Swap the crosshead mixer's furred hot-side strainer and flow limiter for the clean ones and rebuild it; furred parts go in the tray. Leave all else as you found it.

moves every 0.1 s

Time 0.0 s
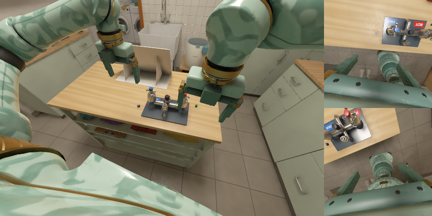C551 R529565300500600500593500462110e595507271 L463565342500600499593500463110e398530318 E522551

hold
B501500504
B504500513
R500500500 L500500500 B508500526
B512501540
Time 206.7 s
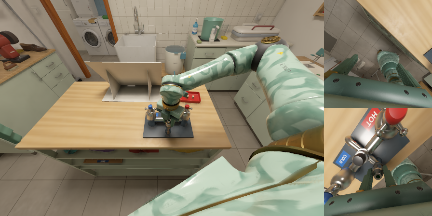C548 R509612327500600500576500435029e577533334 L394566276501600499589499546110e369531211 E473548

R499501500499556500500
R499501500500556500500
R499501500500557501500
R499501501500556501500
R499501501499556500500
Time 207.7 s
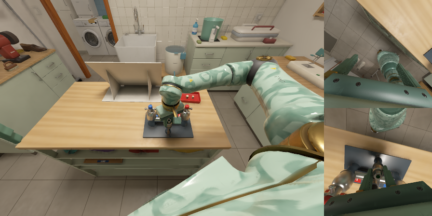C548 R509612327500600500406500466029e580546333 L394566276501600500589499546110e369532211 E473548

R499501502500556501500
R499501502500557501500
R499501502500557501500
R499501502500556501500
R500501502500556501500e502511497
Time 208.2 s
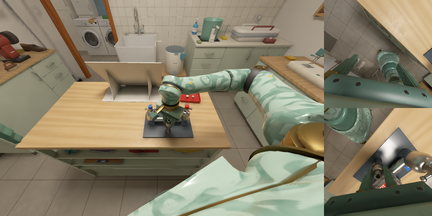C548 R509612327500600500423500563029e581553331 L394566276501600500589499546110e369532211 E473548

R500501502500552501510
R500501502500533501500
R500501501500512500500
hold
R500499499500497500500
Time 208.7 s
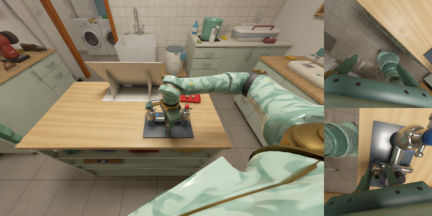C548 R509613327500600500463500593039e581555330 L394566276501600499589499546110e369531211 E473548

R500500499500477500500
R501500499500457500500
R500499500500447501500
R500499500500446500500
R500500500501445500500
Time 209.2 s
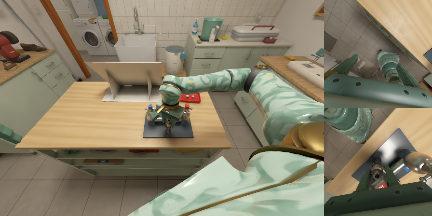C548 R509612327500600500410500544039e581551332 L394566276501600499589500546110e369531211 E473548

R500500500501446500500
R501499499500446500500
R501499499500445500500
R500499500500445500500e498487502
R500500500500446500500
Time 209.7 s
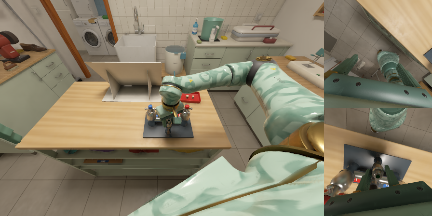C548 R509613327500600500416500446039e580545333 L394566276501600499589500546110e369531211 E473548

R500500499500446500500
R500500499500445501500
R500499500500446501500
R501499500500445500500
R500499500501445500500e496485502
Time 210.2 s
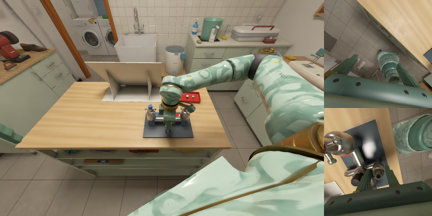C548 R509613327500600500502500400039e579539333 L394566276501600499589500546110e369532211 E473548

R500500499500446500500
R500500500500446500500
R500499500500446500500
R501499499500445500500
R500500499500446500500
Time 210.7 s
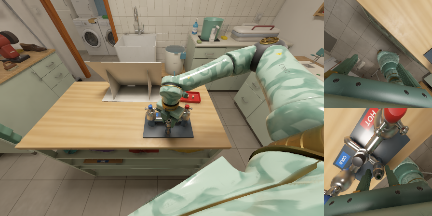C548 R509612327500600500586500449039e577532334 L394566276501600499589500546110e369531211 E473548

R500500500500446500500
R500499500500446500500
R501499500500445500500
R501500499501449500500
R500500499500469500500
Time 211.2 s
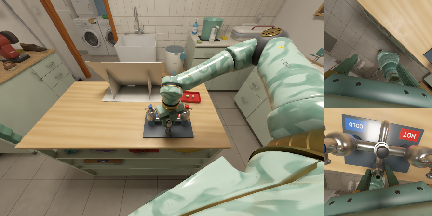C548 R509613327500600500589500545039e574527334 L394566276501600499589500546110e369531211 E473548

R500499500500489500500
hold
R501500500500500500461
hold
hold
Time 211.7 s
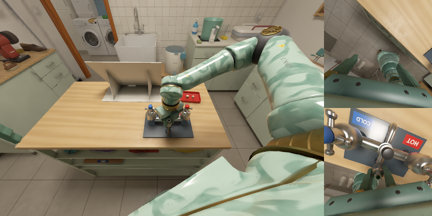C548 R509612327500600500584500554029e574527334 L394566276501600499589499546110e369531211 E473548

hold
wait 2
R500500500500523500500
R500500500500546500500e502506500
R500500500500554500500
R500500499500554500500
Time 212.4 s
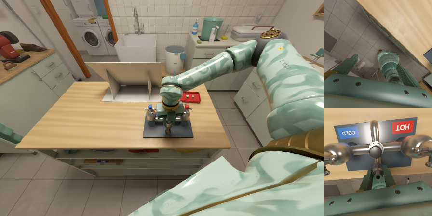C548 R509613327500600500600500504029e575529334 L393566276501600500589500546110e369532211 E473548

R500500499500554500500
R499500499499554500500
R499500500499555500500
R499500500499555500500
R499499500499555500500
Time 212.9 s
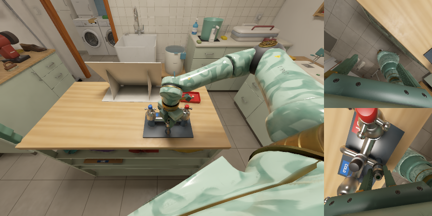C548 R509613327500600500563500423029e577536334 L394566276501600500589500546110e369532211 E473548

R499499500499554500500
R498499500500555501500
R498499500500555501500e502509499
R498499501500555501500
R498499501500555501500
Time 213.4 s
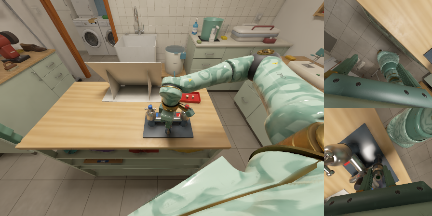C548 R509613327500600500458500409029e579541333 L394566276501600500589499546110e369532211 E473548

R498499501500554501500
R498499502500554501500
R499499502500554501500
R499499502500555501500
R499499502500555501500
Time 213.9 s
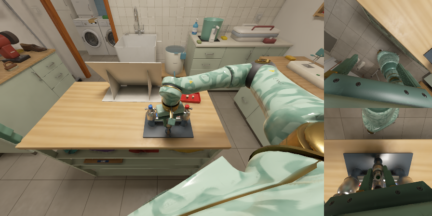C548 R509613326501600500401501488029e580548332 L394566276501600500589499546110e369532211 E473548

R499499502500555501500e502509498
R499499502500555501500
R499499502500555501500
R500499502500555501500
R500499502500551501510
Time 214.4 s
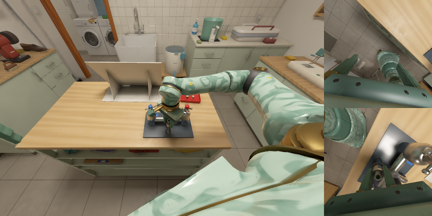C548 R509613326500600500430501572029e581554331 L394566276501600500589499546110e369531211 E473548

R500499502500532501500
hold
R500500500500502500500
R500500499500496500500
R500499499500477500500
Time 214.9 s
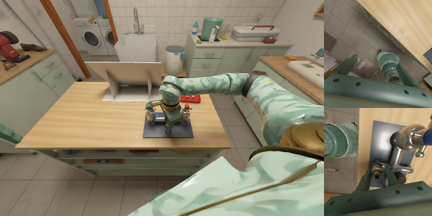C548 R509613327500600500463500593039e581556330 L394566276501600499589499546110e369531211 E473548

R500499500501457500500
R500500500501447500500
R500500499500445500500
R500499499500445500500
R500499500500446500500
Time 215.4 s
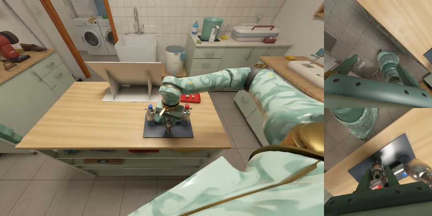C548 R509613327500600500403500525039e580550332 L394566276501600499589500546110e369531211 E473548

R500499500500445500500e499485503
R501499500500445500500
R501499499500445500500
R500500499500446501500
R500500500501445501500
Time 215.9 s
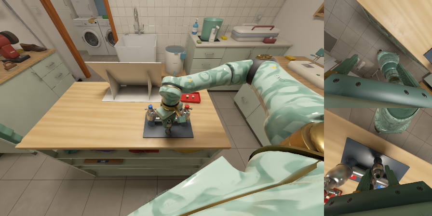C548 R509613327500600500428500430039e579544333 L394566276501600499589500546110e369532211 E473548

R500499500501445500500
R500499500500445500500
R500500499500446500500
R500500499500446500500
R500499499500445500500e495485502
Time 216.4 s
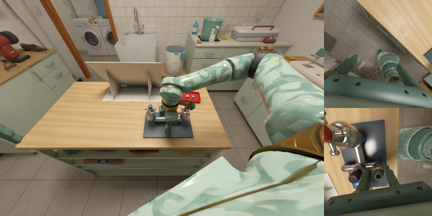C548 R509613327500600500522500402039e578538334 L394566276501600499589500546110e369532211 E473548

R501499500500446500500
R501499500500446500500
R500499500500445500500
R500500500500446500500
R500500499500446500500
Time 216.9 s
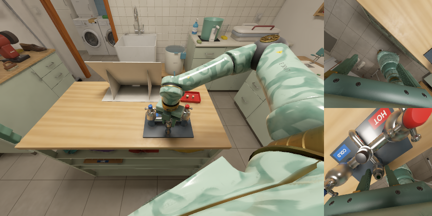C548 R509613327500600500595500468039e576531334 L394565276501600499589500546110e369531211 E473548

R500500500501445500500
R500499499500445500500
R500499499500449500500
R501500500500468500500
R501500500
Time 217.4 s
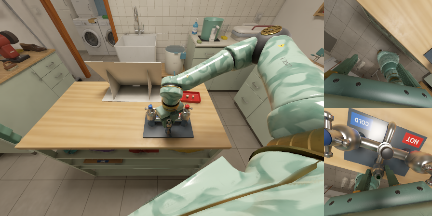C548 R509613327500600500585500553039e574526334 L394565276501600499589499546110e369531211 E473548

hold
R500499500500501500461
hold
hold
hold
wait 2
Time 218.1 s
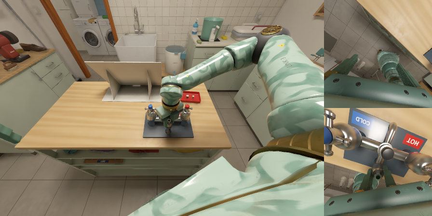C548 R509613327500600500584501554029e574526334 L394565276501600499589499546110e369531211 E473548

R500500500500522500500
R500500500500545500500
R500500500500554500500
R500500500500555500500
R500500500500554500500e502506500
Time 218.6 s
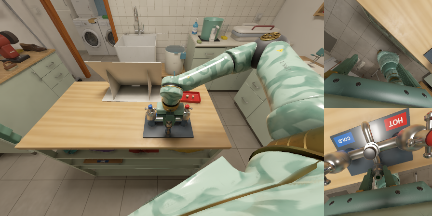C548 R509613327500600500599500483029e576531334 L394565276501600499589499546110e369531211 E473548

R499499500500554500500
R499499500500554500500
R499499500499555500500
R499499500499555500500
R499499500500555500500
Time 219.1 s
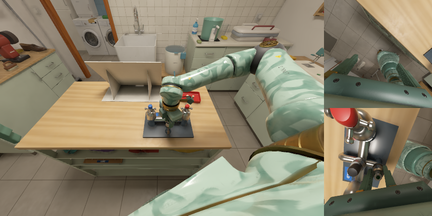C548 R509613327500600500537500407029e578536334 L394565276501600500589500546110e369531211 E473548

R499499500500554500500
R498499501500555500500
R498499501499554500500
R498499501500554501500
R498499501500555501500
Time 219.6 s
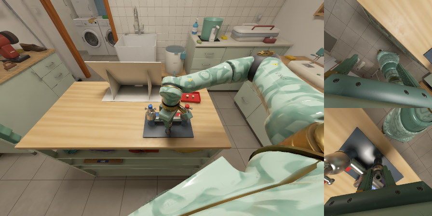C548 R509613326500600500449500414029e579542333 L394565276501600500589499546110e369531211 E473548

R498499501500554501500
R499499502500555501500
R499499502500554501500
R499499502500555501500e502509497
R499499502500555501500
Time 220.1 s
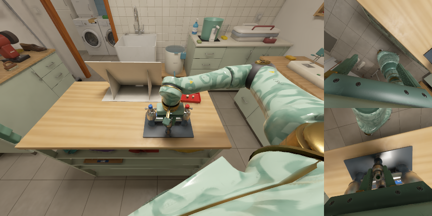C548 R509613326500600500400500509029e580549332 L394566276501600500589499546110e369531211 E473548

R499499502500554501500
R499499502500554501500
R500499502500555501500
R500499502500552501510
R500499502500532501500
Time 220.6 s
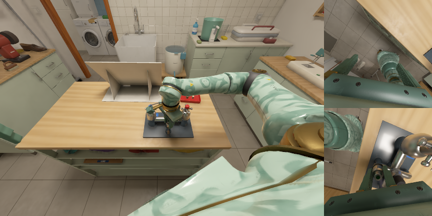C548 R509613327500600500454500589037e581555330 L394566276501600500589499546110e369531211 E473548

hold
R500500500500501500500
R500500499500496500500
R500499499500478500500
R500499499500459500500
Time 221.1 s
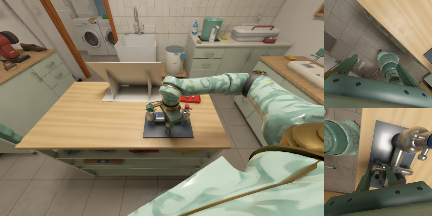C548 R509613327500600500451500587039e581555330 L394566276501600499589499546110e369532211 E473548

R500500500501450500500
R500500500501447500500
R500499499500447500500e499484504
R500499499500448500500
R501499500500448500500
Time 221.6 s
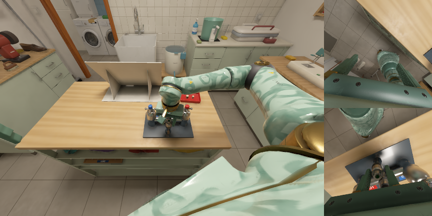C548 R509613327500600500402500519039e580548332 L394566276501600499589499546110e369531211 E473548

R501499500500448500500
R500499500500448500500
R500500499500448500500
R500500499500448501500
R500499500500448501500
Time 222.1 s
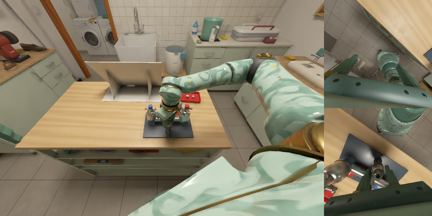C548 R509613327500600500436500423039e579543333 L394566276501600499589499546110e369531211 E473548

R500499500501448500500
R500500500501447500500
R500500499500448500500
R501499500500448500500
R501499500500448500500e496486501
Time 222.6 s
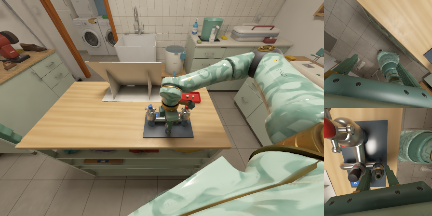C548 R509613327500600500529500404039e578537334 L394566276501600499589499546110e369531211 E473548

R500500499500448500500
R500499499500448500500
R500499500500449500500
R500500500500448500500
R500500500500447500500
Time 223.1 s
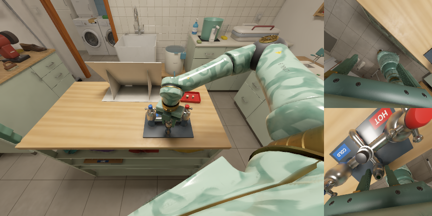C548 R509613327500600500595500469039e576531334 L394566276501600499589500546110e369531211 E473548

R500499499500447500500
R500499499500448500500
R500499500500448500500
R501500500500452500500
R501500500500470500500
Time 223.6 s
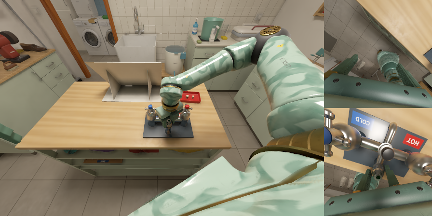C548 R509613327500600500580500560039e574526334 L394566276501600499589499546110e369531211 E473548

R500500499500489500500
hold
R500499500501500500461
hold
hold
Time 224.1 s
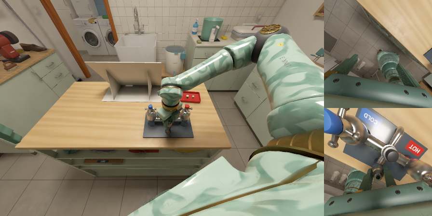C548 R509613327500600500573500568029e573526334 L394566276501600499589499546110e369531211 E473548

hold
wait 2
R500500500500522500500
R500500500500544500500e502505500
R500500499500553500500
R500500499500554500500
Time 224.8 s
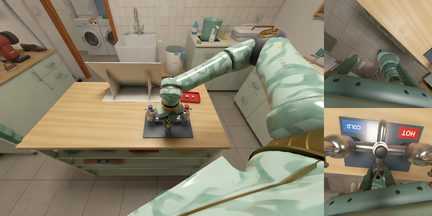C548 R509614327500600500598500522029e574529334 L393566276501600500589500546110e369532211 E473548

R500500499499553500500
R500499499499553500500
R499499499500553500500
R499499499500552500500
R499499500500553501500
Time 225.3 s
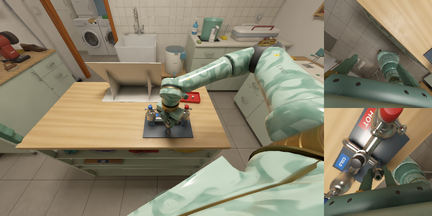C548 R509614327500600500579500438029e576535334 L393566276501600499589500546110e369532211 E473548

R499499500500553501500
R498499500500553501500
R498499500500553501500
R498499500500554501500e502510499
R498499501500553501500
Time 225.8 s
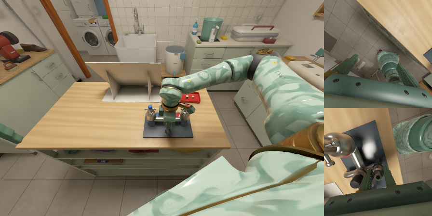C548 R509614327500600500482500402029e578540334 L393566276501600500589500546110e369532211 E473548

R498499501500553501500
R498499501500552501500
R498499502500553501500
R498499502500553501500
R499499502500553501500e502507499
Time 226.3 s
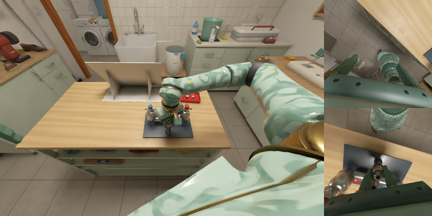C548 R509614327500600500408500461029e580547333 L393566276501600500589499546110e369532211 E473548

R499499502500554501500
R499499502500553501500
R499499502500554501500
R499499502500554501500
R499499500500552500500
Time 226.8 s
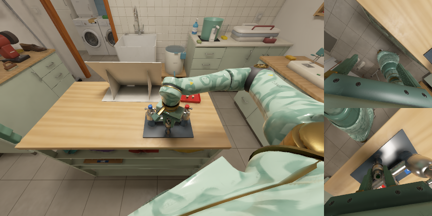C548 R509614326500600500412500547029e580551331 L394566276501600499589500546110e369531211 E473548

R499499501500540501500
R499499501500527501500
R499500501500513500500
hold
hold
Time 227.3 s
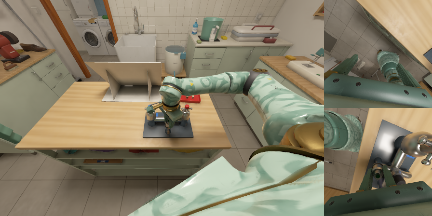C548 R509614327500600500446500584029e581554331 L394566276501600500589500546110e369531211 E473548

R498500500500502500513
hold
R499500500
hold
R501498500
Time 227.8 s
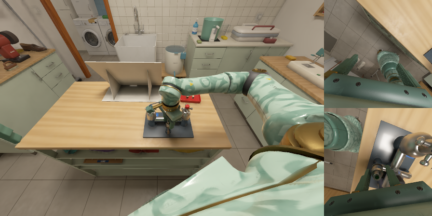C548 R509614327500600500448500585042e581554331 L394566276501600499589499546110e369531211 E473548

R501493500
R500487499
R500476499
R501466497
R501461489
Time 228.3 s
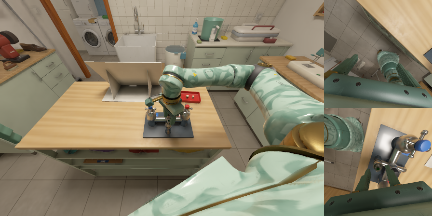C548 R509601326500600500448500585042e581550332 L394566276501600499589500546110e369531211 E473548

R501461479500499500500
R500462472
R500463470
R501469474
R501477479
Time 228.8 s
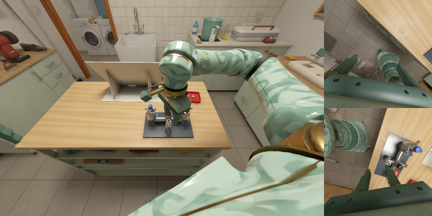C548 R509584314499600500447499585042e578541334 L394566276501600499589499546110e369531211 E473548

R500486485
R500492491500500500500
R500496496
hold
hold
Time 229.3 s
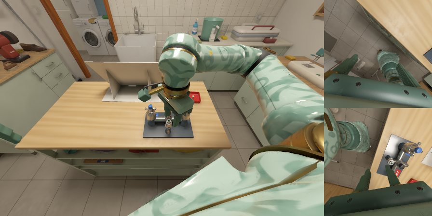C548 R509579309499600500447500585042e575539334 L394566276501600499589499546110e369531211 E473548

hold
hold
hold
hold
hold
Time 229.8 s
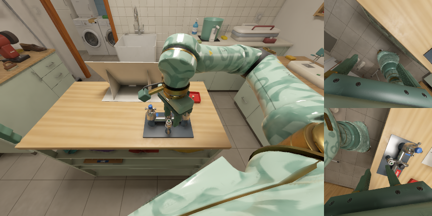C548 R509580309499600500447500585042e575539334 L394566276501600499589499546110e369531211 E473548

done
